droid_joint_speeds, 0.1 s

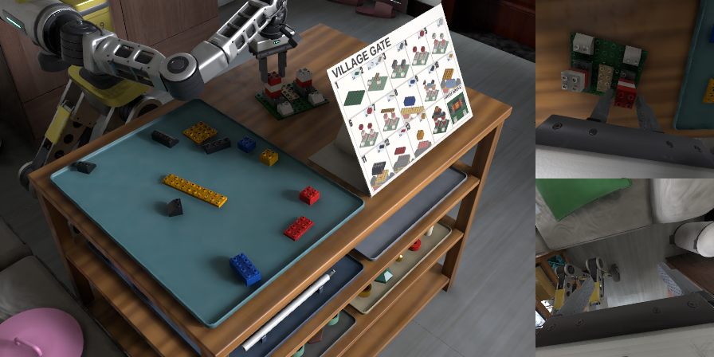R joints 43 97 -22 128 -73 103 -144, 281 -370 887, 0 0 -100, 0 -100 0, 110. L joints 102 103 59 82 96 108 -109, -312 512 867, -1 1 -100, 96 -27 -1, 41. Torso joints 238. Base. Camera 606 1448 1691, -51 -54 -67, -71 70 -2

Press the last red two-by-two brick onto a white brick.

[0.00, -0.01, 0.01, 0.00, 0.00, 0.01, 0.01, 0.00, -0.26, 0.02, -0.06, -0.05, 0.09, 0.37, 0.14, 0.63, 0.000, 0.000, 0.000, 0.00]
